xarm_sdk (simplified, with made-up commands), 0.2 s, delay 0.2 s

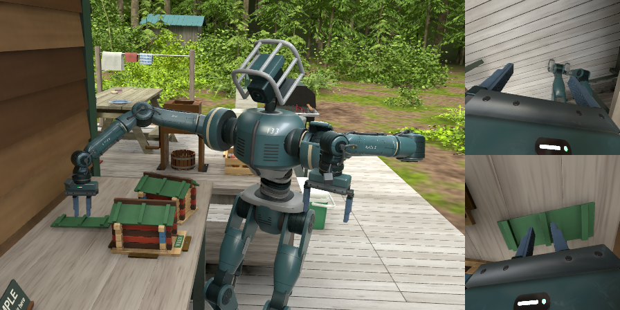R 515 -529 52, 13 9 -99, 56 -83 0, 33. L 362 357 238, 0 0 -100, 0 -100 0, 110. Base. Camera 1428 659 722, -83 -48 -29, -51 86 4
right.set_servo_cartesian([514.6, -529.4, 52.5, 179.9, -9.2, 33.9])
right.set_gripper_position(253)
left.set_servo_cartesian([362.3, 357.3, 237.9, 179.8, -0.1, 0.0])
left.set_gripper_position(850)
base.move(0.0, 0.0, 0.0)

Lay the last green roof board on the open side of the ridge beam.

right.set_servo_cartesian([515.5, -529.9, 51.6, 179.8, -9.8, 33.9])
left.set_servo_cartesian([362.3, 357.4, 237.9, 179.8, -0.1, 0.0])
base.move(0.3, -0.1, 0.0)
